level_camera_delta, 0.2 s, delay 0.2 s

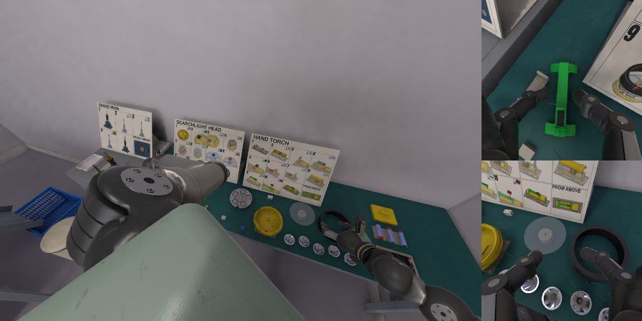R 352 615 247, -5 64 77, 100 1 6, 49, tips 0 -34 145, 23 103 129, 0 32 147, -23 100 131. L -448 729 632, -17 78 61, 98 7 18, 27, tips 0 23 145, 23 -101 130, 0 -22 146, -23 -103 129. Base. Head 46 46. Camera 765, 0 72 69, 100 0 0

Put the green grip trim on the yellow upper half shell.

R500500500500500500501t500500500i500500499m500499500r500502498 L500517500500500500501t500501500i500498499m500500500r500500500 B500500500
